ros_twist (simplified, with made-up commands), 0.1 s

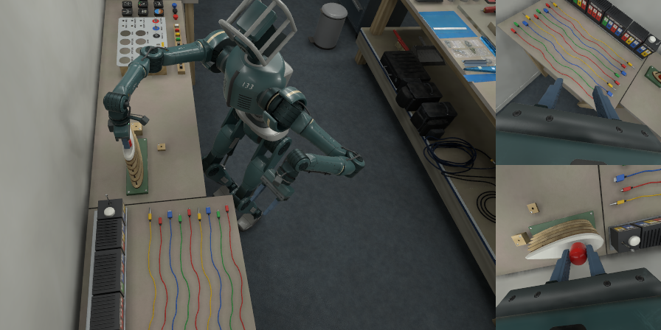R 589 -72 272, 0 0 -100, 50 87 0, 30. L 362 439 282, 67 0 -74, 0 -100 0, 57. Base. Camera 866 794 1357, -44 -39 -81, -76 64 11

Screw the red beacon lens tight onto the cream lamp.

right_twist: {linear: {x: 0.002, y: -0.003, z: -0.013}, angular: {x: 0.00, y: 0.00, z: 0.00}}
right_gripper: {position: 0.026}
left_twist: {linear: {x: 0.000, y: 0.000, z: 0.000}, angular: {x: 0.00, y: 0.00, z: 0.00}}
left_gripper: {position: 0.057}
cmd_vel: {linear: {x: 0.000, y: 0.000}, angular: {z: 0.00}}
